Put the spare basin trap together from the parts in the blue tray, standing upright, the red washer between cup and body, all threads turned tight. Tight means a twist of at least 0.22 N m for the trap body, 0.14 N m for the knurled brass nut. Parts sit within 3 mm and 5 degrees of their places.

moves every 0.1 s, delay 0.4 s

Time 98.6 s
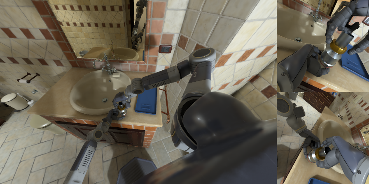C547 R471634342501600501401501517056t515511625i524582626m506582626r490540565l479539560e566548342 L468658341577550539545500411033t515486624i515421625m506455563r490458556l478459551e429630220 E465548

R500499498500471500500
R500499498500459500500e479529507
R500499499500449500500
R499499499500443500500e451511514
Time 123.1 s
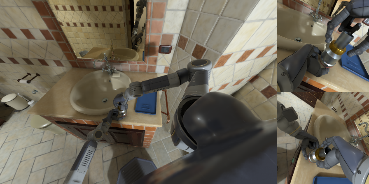C547 R470636342501600500406501535056t515511624i523582626m506582626r490540566l478540558e569559341 L468659341577550539546500411032t515485624i515421625m506455563r490458556l478459551e429630220 E465548

R500500498500466500500
R500499498500465500500
R500499498500458500500e475520508
R500499498500448500500
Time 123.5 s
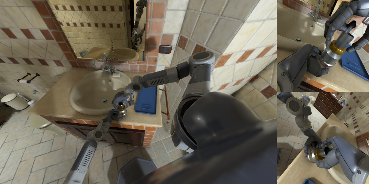C547 R470635343500600500400500497056t515511624i523582626m506582626r490540566l479540559e568556341 L468659341577550539546500411032t515485624i515421625m506455563r490458556l478459551e429630220 E465548

R500499498500442500500e449506514
R500500498500441500500
R500499499501441500500e439494509
R500500498501441499500
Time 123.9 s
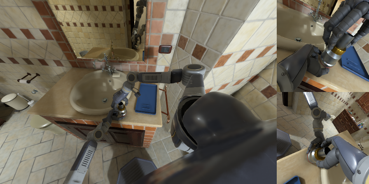C547 R470635343500600500416500446056t515511624i523582626m506582626r490540566l479540559e563569343 L468659341577550539546500411032t515485624i515421625m506455563r490458556l478459551e429630220 E465548

R500499499501456499500e455491501
R501499499501479499500
hold
hold
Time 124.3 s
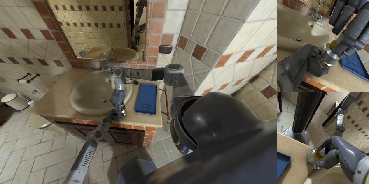C547 R470636342499600499488499401056t515511624i523582626m506582626r490540566l479540559e541570347 L468659341577550539546500411032t515485624i515421625m506455563r490458556l478459551e429630220 E465548

hold
hold
hold
R500500499
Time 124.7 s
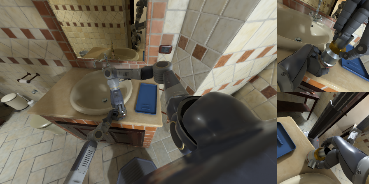C547 R471635342500600500528500404056t515512624i523582626m506582626r490540566l479540559e530567348 L468659341577550539546500411032t515485624i515421625m506455563r490458556l478459551e429630220 E465548

R500500499
hold
hold
R500500498t500505500i500496500m500494500 Lt504467491
R500501499
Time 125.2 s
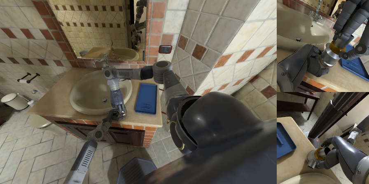C547 R471635342500600500528500404056t515512624i523582626m506582626r490540566l479540559e530567348 L468659341577550539546500411032t515485624i515421625m506455563r490458556l478459551e429630220 E465548

R500501499t500505500i500495500m500494500
Rt500504500i500495500m500494500
Rt500499500i500494500m500499500
R501501499t500503500i500498500m500498499
Rt501513498i500495499m500494498r500500498l500500498
R500501499500504500500t502522496i499492498m500490497r500500497
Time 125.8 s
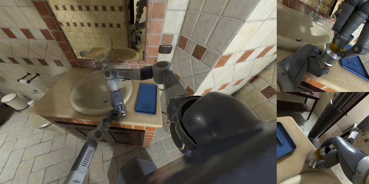C547 R470636342500600500528500404047t515515624i523578626m506577626r490540566l479540559e530568348 L468659341577550539546500411032t515485624i515421625m506455563r490458556l478459551e429630220 E465548

R500500499500522500500t502523495i499490498m500489497l500500497
R500500498500542500500t502523495i499488498m499487497r500500497e539507499
R501501498500554501500r500500497l501500498e551506497
R501501498500556501500r500500497l501501498
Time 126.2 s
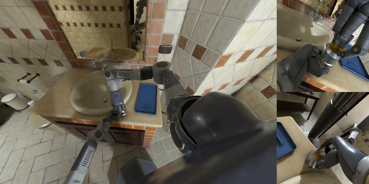C547 R471636342500600500527500404044t515516624i524575626m506576625r490540565l479540558e530568348 L468659341577550539546500411032t515485624i515421625m506455563r490458556l478459551e429630220 E465548

R500501498500551500500r500500497l500501498e548504490
R499501498500544500500
R499501498500538500500t505523496i498490498r500501497l500500498e531494491
R499501498500534500500
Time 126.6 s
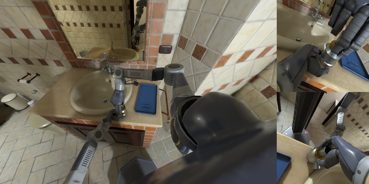C547 R470637342500600500464500407043t515517624i524575625m506575625r490540561l479540556e544570347 L468659341577550539545500411032t515485624i515421625m506455563r490458556l478459551e429630220 E465548

R499501498500530500500t509524495l500501498
R499500498500524501500e513487496 Lt506468492
R500500499501514501500r499501499l500501499
R500500499
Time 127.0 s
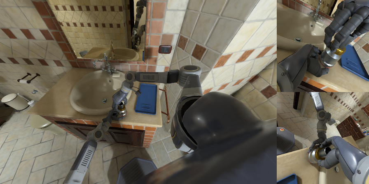C547 R470637342500600500416500446042t511517624i525574625m506575625r490541558l479541553e562570343 L468659341577550539545500411032t515485624i515421626m506455563r490458556l478459551e428630220 E465548

Rt510524495r499501499l500500499
R499500499
Rt508518497i498493499m500491497r500501499 Lt505476495i502525495
R499499499t503506500i499498500m500497500r501500500 Lt501492499i500509499
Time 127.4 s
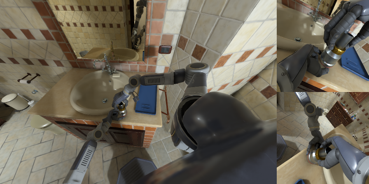C547 R470637342499600500404499472042t511517624i524573625m506575626r490541557l478542552e568565341 L468659341577550539545500411032t515484624i516420626m506455563r490458556l478459551e428630220 E465548

R499498499500501499500t500499500i500501500m500501500r500500501l500500501 Lt500501500i500499500
R500497499t500498500i500502500m500502500 Lt500502500i500498500
R500496498500501500500t500498500i500503500m500504500 Lt500503500i500497500
R500488498t500497500i500504500m500505500 L498499498t500503500i500496500
R500480498t502490500i500512500m500511500r500500502l501498502 L497499497t501513500i500489500m500501505r500500503l500500503
R501475498t503487500i500515500m500513500r501497504l500499503 L495499496t501516500i500485500m500500506r500501504l500501503
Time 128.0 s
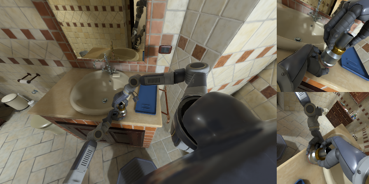C547 R470637342500600500404500472045t511515624i524574625m506575626r490542556l478542551e568565341 L468659341577550539545500411034t514486624i515419626m506455563r490458556l478459551e428630220 E465548

R502472499t503491500r500498506l501498505e503484500 L492499494i500490500m500500506r500500505l501502506
R504472500t502497500r500500504 L485498491t500505500m500500506r500500504
R508472500i499501500r500500502l500500503 L479495488m500501505r500500503l500500503
R514471501r500500502l500500502 L475490486r500500502l500500502
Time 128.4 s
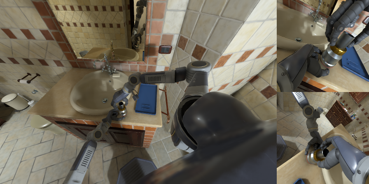C547 R470632342500600500404500472056t511510624i524580626m506582626r490542557l478541552e569563341 L467659341577550539546500411042t514491624i515413626m506455564r490458557l478459552e429630219 E465548

R520470503t501500500r500500502e518486489 L474486485r500500502l500500502
R526472504r500500502l501500501 L473481484m500500501
R528476504r500500502l501500501 L473478484r500501501e499500491
R523482504 L477480487r500501501
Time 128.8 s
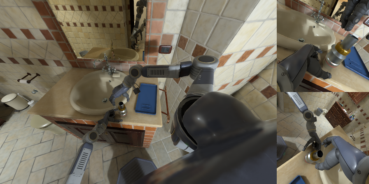C547 R472620343500600500404500472075t514501624i524592625m506592626r490540563l478539557e572556340 L461658338577550539546500411059t515504624i515403626m506456572r490458563l479460557e430631215 E465548

R516488503 L483486491
R508493501 L490492495r500501501
hold
R500499499
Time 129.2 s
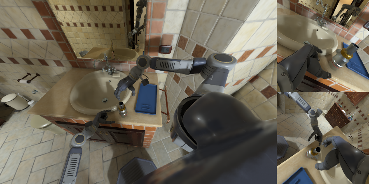C547 R483608345500600500404500473075t515502624i523592625m506592626r490540565l479539559e581551333 L449650332577550540546500411059t515503624i515403626m506456574r490458565l478461559e433631210 E465548

hold
L500499498
hold
hold
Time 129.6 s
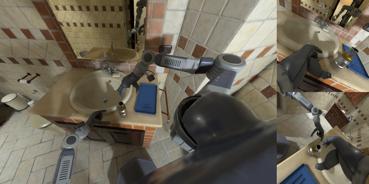C547 R487604346500600500404500472075t515502624i523592625m506592626r490540566l479539559e584551331 L444646329577550539546500411059t515503624i515403626m506456574r490460566l478460559e432631209 E465548

hold
hold
hold
hold
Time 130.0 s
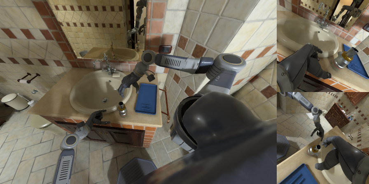C547 R487604346500600500404500472075t515502624i523592625m506592626r490540566l479539559e584551331 L444646329577550539546500411059t515503624i515403626m506456574r490460566l479460559e432631209 E465548

hold
hold
hold
hold
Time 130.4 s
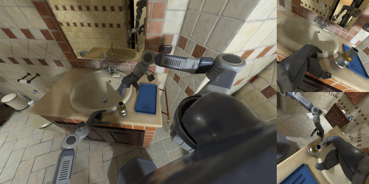C547 R487604346500600500404500472075t515502624i523592625m506592626r490540566l479539559e584551331 L444646329577550539546500411059t515503624i515403626m506456574r490460566l479460559e432631209 E465548

hold
hold
hold
hold
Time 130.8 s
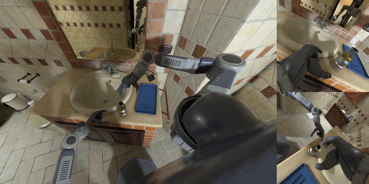C547 R487604346500600500404500472075t515502624i523592625m506592626r490540566l479539559e584551331 L444646329577550539546500411059t515503624i515403626m506456574r490460566l479460559e432631209 E465548

done
